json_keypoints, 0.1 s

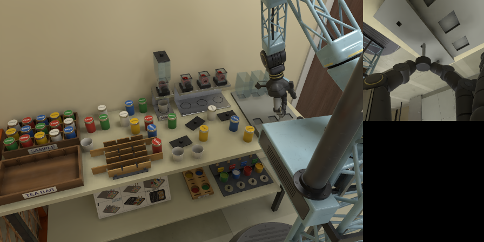R 506 -66 136, -18 -31 -93, 77 -63 6, 24, tips 0 -26 175, 30 109 170, 0 22 177, -30 108 170. Base. Camera -402 600 962, 73 -15 -66, -19 -98 1
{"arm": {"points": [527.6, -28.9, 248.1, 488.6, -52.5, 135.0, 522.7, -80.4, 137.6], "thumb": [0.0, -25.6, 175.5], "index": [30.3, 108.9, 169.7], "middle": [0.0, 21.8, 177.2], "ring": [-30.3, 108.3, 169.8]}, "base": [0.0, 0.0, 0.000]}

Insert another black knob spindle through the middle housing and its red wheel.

{"arm": {"points": [528.7, 10.7, 263.1, 518.0, -13.3, 145.1, 538.9, -32.8, 150.7], "thumb": [0.0, -16.1, 172.5], "index": [30.3, 106.9, 170.7], "middle": [0.0, 7.9, 172.6], "ring": [-30.3, 102.3, 172.8]}, "base": [0.2, 0.0, 0.000]}
